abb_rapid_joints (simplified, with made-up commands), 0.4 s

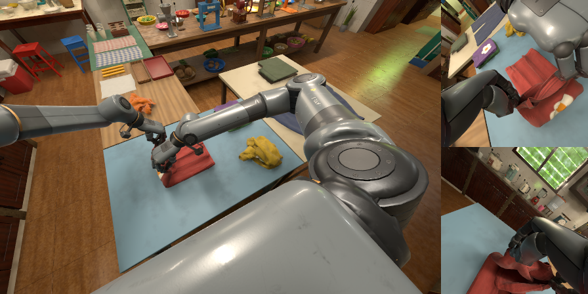R joints 62 53 -82 116 92 -28 -29, 443 46 143, 0 22 -97, -2 97 22, 0, tips 15 43 121, 24 57 124, 6 57 125, -13 51 121. L joints 97 35 -129 68 -21 41 101, 584 48 141, -1 26 -97, -1 97 26, 0, tips 17 -50 119, 24 -56 124, 6 -56 124, -13 -51 121. Torso joints 706. Base. Camera 113 -33 688, 49 -25 -83, -46 -89 0
T_ROB_R: MoveAbsJ [61.7,53.1,-82.2,116.0,91.7,-27.5,-29.3], v10, fine, tool0;
T_ROB_R: g_MoveTo 0.0;
T_ROB_R: Set_thumb [15.3,43.2,121.4];
T_ROB_R: Set_index [24.4,56.8,124.5];
T_ROB_R: Set_middle [5.6,56.7,124.5];
T_ROB_R: Set_ring [-12.9,50.8,121.0];
T_ROB_L: MoveAbsJ [96.7,35.1,-129.2,68.3,-21.1,40.6,101.2], v10, fine, tool0;
T_ROB_L: g_MoveTo 0.0;
T_ROB_L: Set_thumb [16.6,-50.2,119.0];
T_ROB_L: Set_index [24.3,-55.7,123.9];
T_ROB_L: Set_middle [5.6,-55.6,124.5];
T_ROB_L: Set_ring [-12.9,-50.5,121.2];
Set_torso [705.8];
Set_base [0.0,0.0,0.0];

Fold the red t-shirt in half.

T_ROB_R: MoveAbsJ [62.3,49.8,-81.7,113.8,93.1,-29.1,-31.2], v40, fine, tool0;
T_ROB_R: Set_thumb [20.6,69.0,108.2];
T_ROB_R: Set_index [22.9,38.7,116.1];
T_ROB_R: Set_middle [5.6,46.9,119.9];
T_ROB_R: Set_ring [-13.0,50.8,121.0];
T_ROB_L: MoveAbsJ [97.0,38.7,-130.0,71.3,-21.8,39.1,101.6], v40, fine, tool0;
T_ROB_L: Set_thumb [20.7,-67.4,109.5];
T_ROB_L: Set_index [23.3,-38.7,115.9];
T_ROB_L: Set_middle [5.6,-46.3,120.2];
T_ROB_L: Set_ring [-13.0,-50.4,121.2];
Set_base [0.0,0.0,-2.6];
